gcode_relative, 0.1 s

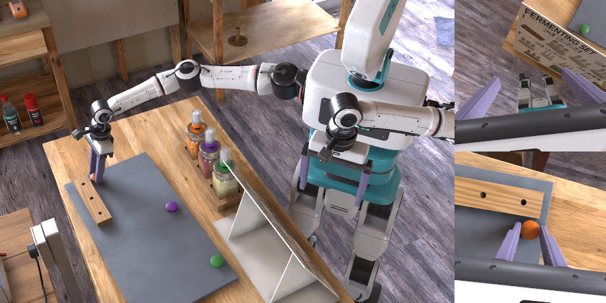R 375 -792 30, 22 -14 -97, -54 -84 0, 39. L 440 18 375, 0 0 -100, 0 -100 0, 128. Base. Camera 1362 165 1374, -66 -30 -69, -41 91 -1

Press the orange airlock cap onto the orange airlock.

T1 G91 G1 X0.0 Y0.0 Z0.0 A0.0 B0.0 C0.0 S0.0
